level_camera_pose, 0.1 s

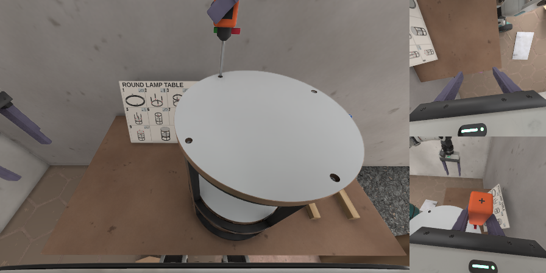R 24 65 359, -70 71 12, 16 -1 99, 41. L -421 312 200, 0 100 0, -4 0 -100, 90. Base. Head 0 50. Camera 1244, 0 76 64, 100 0 0
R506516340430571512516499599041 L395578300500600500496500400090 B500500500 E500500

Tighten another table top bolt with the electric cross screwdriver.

R506518340431571511515500599032
